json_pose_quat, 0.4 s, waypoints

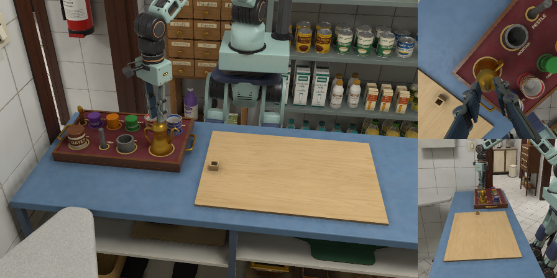R 545 -243 170, 0 0 -100, -55 -83 0, 26. Base. Camera 1681 76 904, -81 -11 -58, -14 99 0
{"arm": {"position": [0.545, -0.243, 0.170], "rotation": [0.000, -0.957, 0.289, 0.000], "gripper": 0.026}, "base": [0.000, 0.000, 0.000]}

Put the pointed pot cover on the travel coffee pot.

{"arm": {"position": [0.511, -0.226, 0.227], "gripper": 0.070}}
